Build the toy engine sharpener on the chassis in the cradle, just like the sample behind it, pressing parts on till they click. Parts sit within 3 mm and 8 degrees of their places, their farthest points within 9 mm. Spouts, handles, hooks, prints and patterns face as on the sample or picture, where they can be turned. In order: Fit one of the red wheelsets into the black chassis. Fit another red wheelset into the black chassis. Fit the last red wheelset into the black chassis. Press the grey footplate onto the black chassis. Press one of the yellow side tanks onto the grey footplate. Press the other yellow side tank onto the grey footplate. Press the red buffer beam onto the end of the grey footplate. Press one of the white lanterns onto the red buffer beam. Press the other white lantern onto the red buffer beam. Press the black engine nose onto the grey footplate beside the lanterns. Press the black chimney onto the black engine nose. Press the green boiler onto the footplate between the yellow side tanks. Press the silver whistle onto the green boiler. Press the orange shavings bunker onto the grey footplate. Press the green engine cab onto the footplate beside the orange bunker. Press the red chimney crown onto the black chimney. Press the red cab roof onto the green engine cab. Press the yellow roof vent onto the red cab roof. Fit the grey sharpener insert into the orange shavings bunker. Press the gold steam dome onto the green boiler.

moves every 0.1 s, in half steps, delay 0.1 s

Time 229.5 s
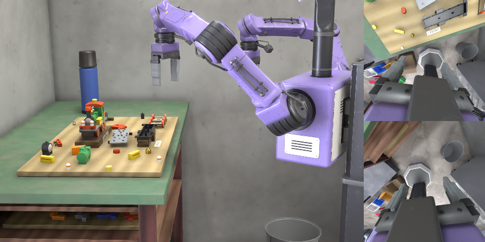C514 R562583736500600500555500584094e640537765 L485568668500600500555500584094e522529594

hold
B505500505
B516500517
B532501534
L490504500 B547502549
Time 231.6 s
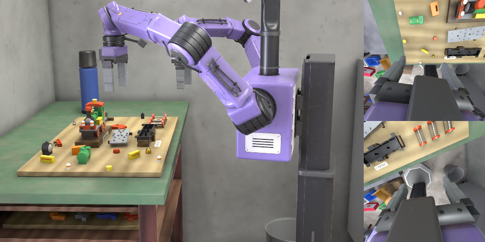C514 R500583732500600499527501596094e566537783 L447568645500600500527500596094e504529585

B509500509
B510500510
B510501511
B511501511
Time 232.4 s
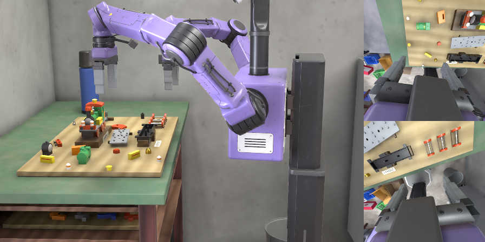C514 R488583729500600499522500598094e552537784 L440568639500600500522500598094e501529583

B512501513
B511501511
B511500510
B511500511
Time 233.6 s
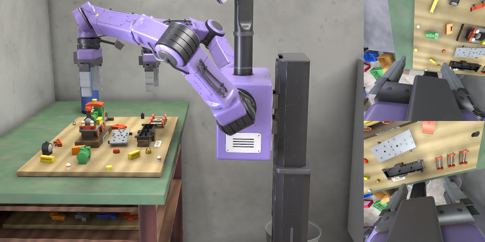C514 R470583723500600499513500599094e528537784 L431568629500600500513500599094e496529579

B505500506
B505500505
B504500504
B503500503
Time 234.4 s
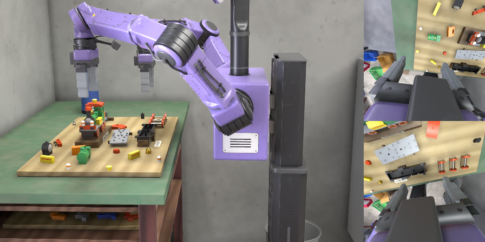C514 R466583722500600499511500599094e523537784 L429568627500600500511500599094e495529578

hold
hold
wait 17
R500494500 L500494500
R500482500e500482500 L500482500e500482500
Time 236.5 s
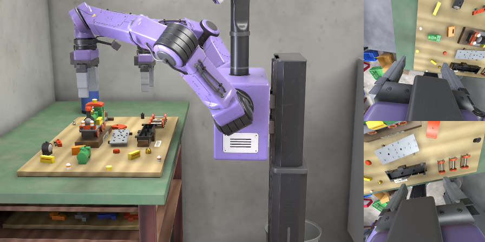C514 R466583722500600499511500599094e523537784 L429568627500600500511500599094e495529578

R500464500e500464500 L500464500e500464500
R500446500e500448500 L500446500e500448500
R502436500e502442498 L502436500e502442504
R502438500e502444498 L502438500e502444504
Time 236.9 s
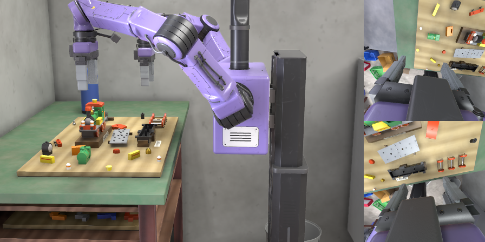C514 R466576722500600499511501599094e523532783 L429561627500600500511500599094e495524578

R500444500e502446498 L500444500e502446502
R500450500e500448500 L500450500e500450500
R500454500e498450502 L498454500e498452498
R500468500e496458504 L500466500e498458494
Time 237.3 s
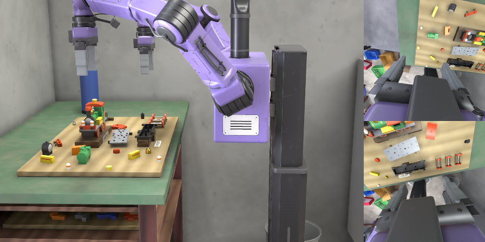C514 R466566722500600499511501599094e523522783 L429551627500600500511500599094e496514578

R500484500
hold
hold
hold
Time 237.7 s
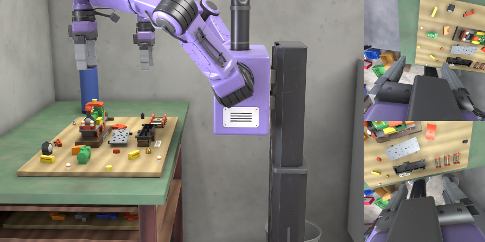C514 R466563722500600500511500599094e523517784 L429548627500600500511500599094e495508577

hold
hold
R502504506500496500500 L494514502500502500500
R503510512500488500500 L484530505500504500500
R503520524500476500500 L464552510500506500500
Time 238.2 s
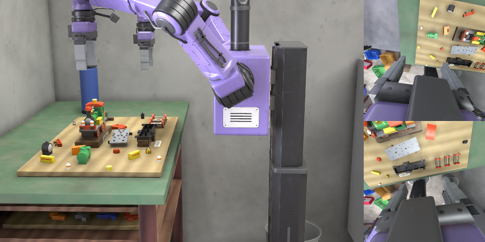C514 R467563722500600500510500600094e523517784 L429549627500600500511500599094e495509578

R504526536500466500472 L449564515500510500460
R506532544500458500500 L439578517500512500460
R508534548500456500500 L435588519500514500460e445542521
R508538548500454500500 L435596519500512502462e443550521
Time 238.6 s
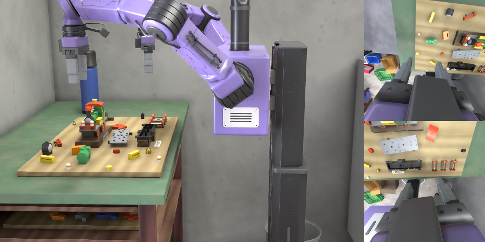C514 R467568728500600499489501599066e524522788 L420561629501600500517500599053e489513580

R508540546502454500500 L435602519500512502500e443554523
R508544546502454500500 L435608519500512502500
R508546546502456500500 L435610519500514502500
R508550548500456500500 L433610519500514502500
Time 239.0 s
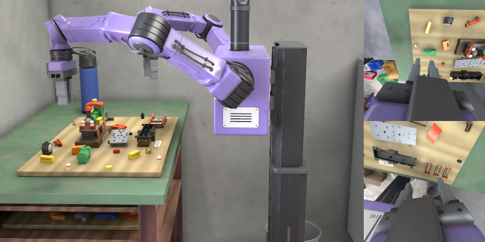C514 R469575737500600500462500592066e527531795 L409579633501600500524500597023e479521584

R508552548500456498500 L435608519500514502500
R508552546500454498500 L435606519502512502500e452572544
R508554546502454500500 L439602517502512502500e456574546
R508552546502454500500 L451594512500510502500e466568540
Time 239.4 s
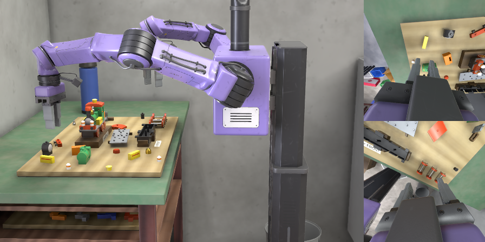C514 R470584745501600499438501578066e532541799 L397598636500600500532500595023e470532592

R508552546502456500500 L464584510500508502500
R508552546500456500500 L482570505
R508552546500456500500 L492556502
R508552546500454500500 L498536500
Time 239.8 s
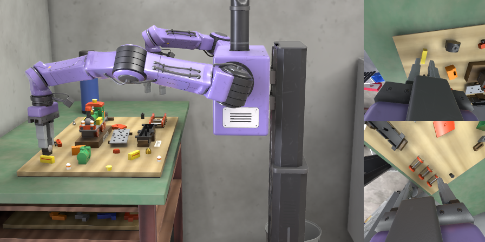C514 R471594753500600499419501559066e537550802 L391613637500600500536500593023e465543598

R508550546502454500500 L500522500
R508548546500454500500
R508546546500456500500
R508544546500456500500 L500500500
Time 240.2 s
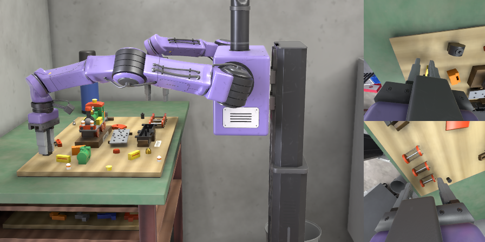C514 R473603761500600500406501534066e543557804 L391616637500600500536500593023e464545599

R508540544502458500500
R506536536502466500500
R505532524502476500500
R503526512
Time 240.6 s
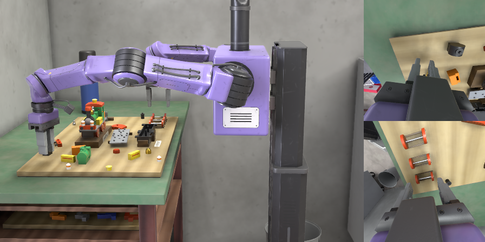C514 R474610768501600500401501511066e549562804 L391616637500600500536500593023e464545599

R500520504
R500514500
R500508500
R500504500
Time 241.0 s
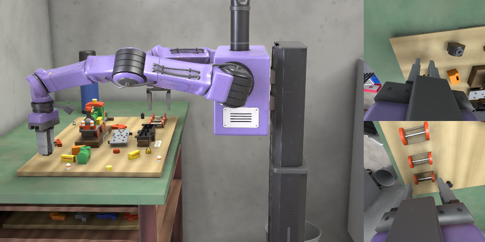C514 R474614769501600500400501507066e550563804 L391616637500600500536500593023e464545599

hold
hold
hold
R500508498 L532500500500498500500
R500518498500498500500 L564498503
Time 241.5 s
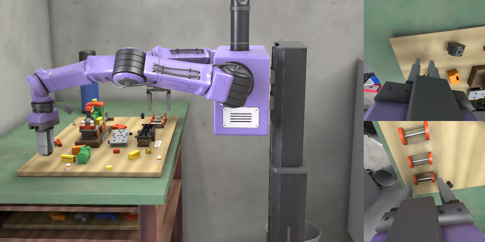C514 R474614769501600500400500507066e550563804 L391616637500600500536500593023e464545599

R502530498 L590498502500496500500e529454431
R502534498 L592498502
R502534500 L564500501
R500530500 L532500502500498498500
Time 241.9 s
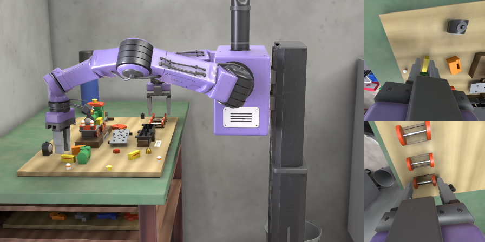C514 R474619769501600500400501506066e550563804 L406616638499600500534500594023e468538589

R498522500 L508502502
R498514500
hold
hold
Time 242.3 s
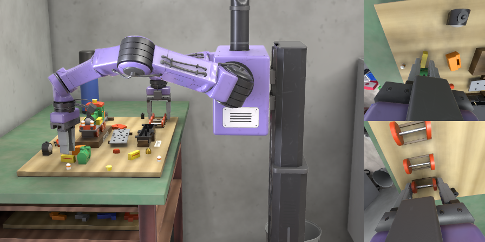C514 R474623769501600500400501506066e550564804 L408617638500600500534500594023e469536587

hold
R500500500498500500460
R500500500498500500460
R500500500500500500460
